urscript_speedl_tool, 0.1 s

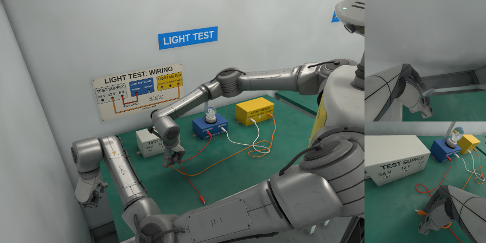R -90 729 817, -32 92 -22, 58 38 72, 0, tips 18 41 121, 19 62 122, 7 48 68, -11 47 60. L -322 668 605, 27 84 47, 57 -53 63, 9, tips 17 -33 122, 18 -69 124, 7 -47 80, -11 -43 71. Base. Camera 777, -2 52 85, 100 4 0

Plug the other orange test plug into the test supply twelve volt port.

speedl(in_tool([0.031, 0.039, -0.007, 0.15, 0.26, 0.61]), a=5) # right
rq_move(255) # right
set_thumb([0.000, 0.000, 0.000]) # right
set_index([0.000, 0.000, 0.000]) # right
set_middle([0.000, 0.000, 0.000]) # right
set_ring([0.000, 0.000, 0.000]) # right
speedl(in_tool([0.000, 0.000, 0.000, 0.00, 0.00, 0.00]), a=5) # left
rq_move(233) # left
set_thumb([0.000, 0.000, 0.000]) # left
set_index([0.000, 0.000, 0.000]) # left
set_middle([0.000, 0.000, 0.000]) # left
set_ring([0.000, 0.000, 0.000]) # left
set_base([0.000, 0.000, 0.00])
